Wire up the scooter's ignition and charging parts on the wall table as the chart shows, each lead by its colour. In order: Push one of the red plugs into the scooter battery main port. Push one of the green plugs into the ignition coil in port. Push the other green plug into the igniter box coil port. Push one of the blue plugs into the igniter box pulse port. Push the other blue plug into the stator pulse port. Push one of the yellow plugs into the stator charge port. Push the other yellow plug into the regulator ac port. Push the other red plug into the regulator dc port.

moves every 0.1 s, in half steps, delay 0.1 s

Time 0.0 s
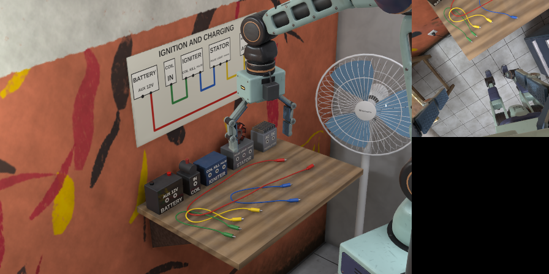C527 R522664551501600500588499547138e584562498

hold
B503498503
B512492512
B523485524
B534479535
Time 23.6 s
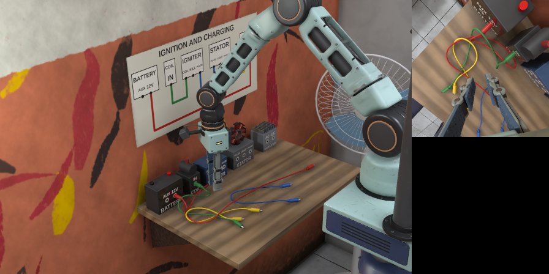C527 R493727609500600501458499591026e546591585

R527500458498402499500
R526500459498404499500
R526502459498404499500
R527506458498402499500
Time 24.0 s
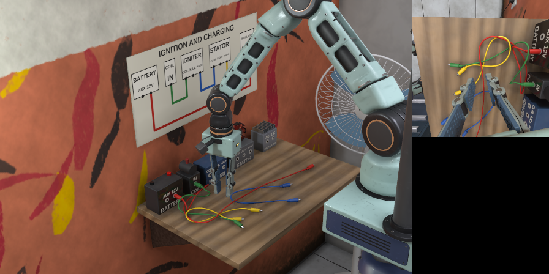C527 R499727600500600501408500538026e552588587

R527508458498402499500
R526512459500404500500
R523518463500410500500
R520518470498424499500
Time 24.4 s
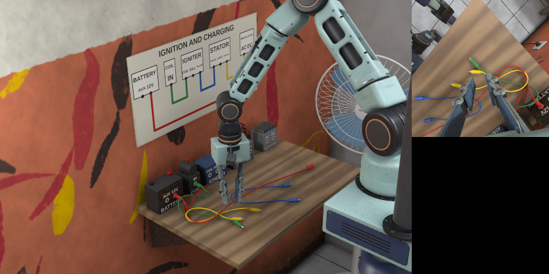C527 R505729591500600500406500465026e557588589

R514516478498442499500
R508510486498464499500
R503504492500482500500
R501502498
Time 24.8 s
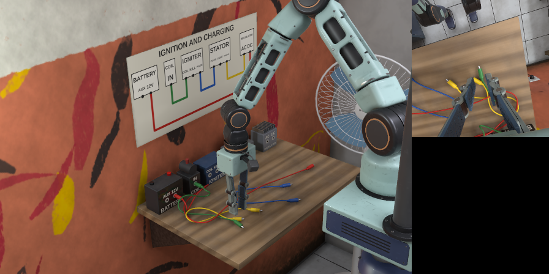C527 R508732586500600500431500428026e557589592

hold
hold
hold
R502504497500502500489
R505510496500504500500
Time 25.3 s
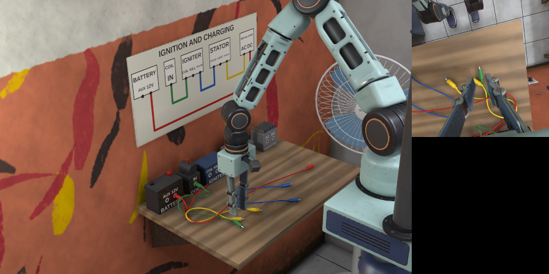C527 R508732586500600500433500426026e557589592

R506524495500508500500
R507538490498512499500
R506546492500510500500
R502544497500506500500
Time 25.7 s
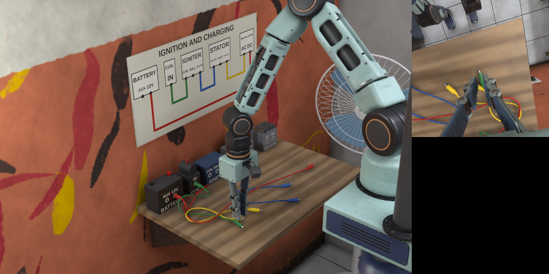C527 R509737584501600500429500430015e554592592

R501530498
R499516502
R496506505
R491502508
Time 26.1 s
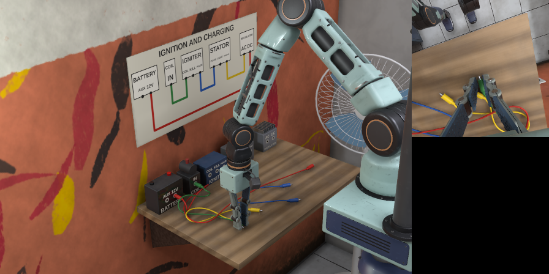C527 R510744584501600499427500432015e549596592

R489500512
R492500511
R494500508
hold
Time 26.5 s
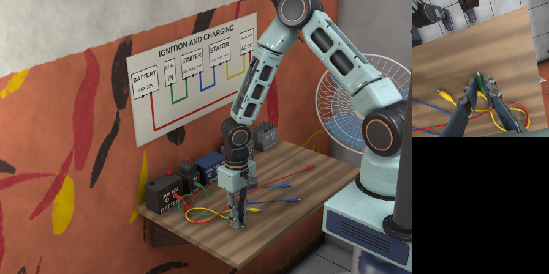C527 R508744586501600499427500432015e549597593

R499500502
hold
hold
hold
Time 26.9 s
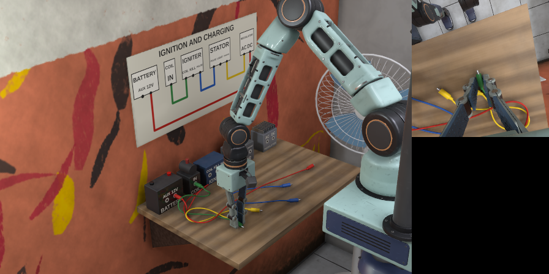C527 R507744586501600499427500432015e549598594

hold
hold
R498500499500500500485
R498502499
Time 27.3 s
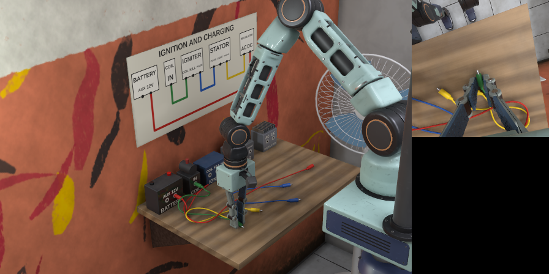C527 R507744586501600499427500432015e549597594

R500502500
hold
hold
R500496500
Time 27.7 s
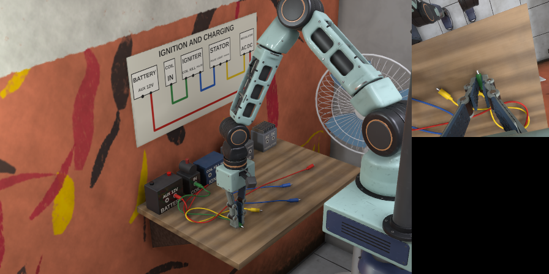C527 R507745586501600499427500432010e549598594

R500486500
R500468500500502500500
R500454503500506500500
R500448510500522500500
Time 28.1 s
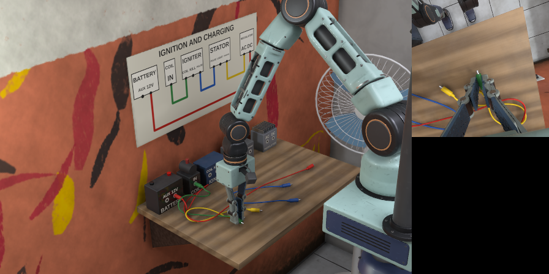C527 R507740586500600500426500433010e551595593

R498454516500540500500
R498472526500562500500
R498488536500582500500
R497496543500594500500
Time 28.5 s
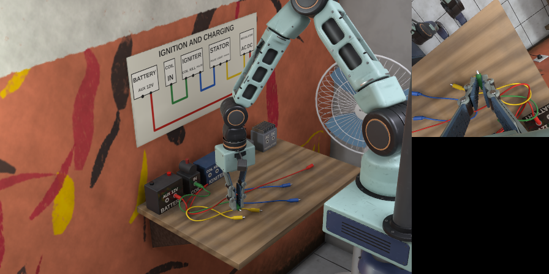C527 R507732591500600500407500464010e556589591

R497498548500600500500
R497500548502600501500
R497500548503600500500
R497500548501602498500
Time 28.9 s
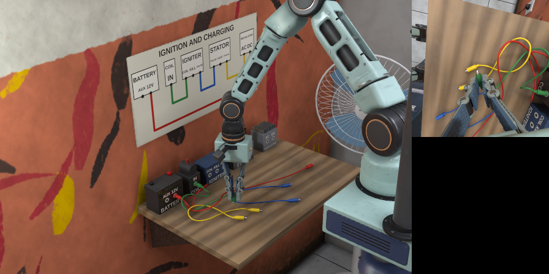C527 R506732601500600500407500537010e555589589

R498500549500600500500
R498500549502600501500
R499500547503602500500
R498504546501600498500
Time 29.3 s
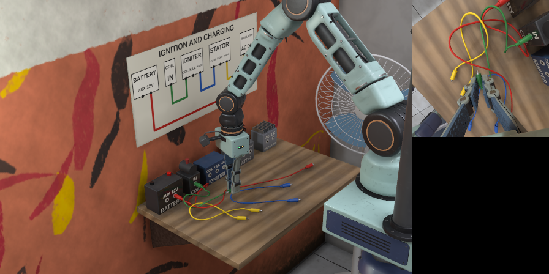C527 R506732612500600500460500592010e551590587

R497508548500600500500
R498514546502600501500
R500518543502594501500
R498518536500580500500
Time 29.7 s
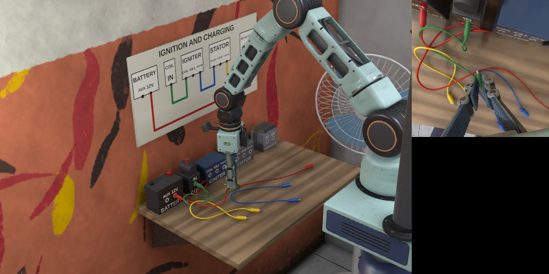C527 R505734622500600500534500594010e546593587

R499516527500560500500
R501512516501538498500
R500506507503518500500
R499500502502506501500
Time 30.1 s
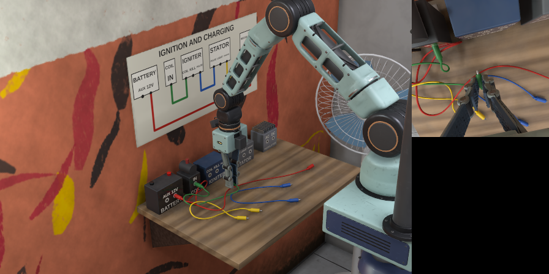C527 R505737627501600500568500573010e542598587

R502500501500502500500
R502500501
hold
hold
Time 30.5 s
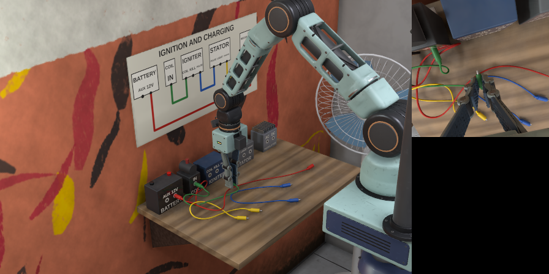C527 R505737627501600500569499572010e542598587

R498500503502500501500
R491500508502500504500
R478502519507500508500
R468502529512500511500
R462502534513500512500
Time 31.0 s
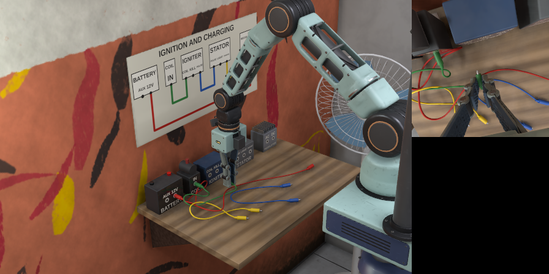C527 R503737629498600502569500572010e542598588

R462502537512498511500
R466502532
R473500525502500504500
R480500520
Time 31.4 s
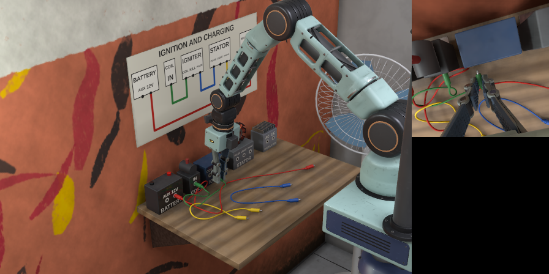C527 R495738636491599509569500573010e540601589

R484500518
R479498521
R473500525
R471500528
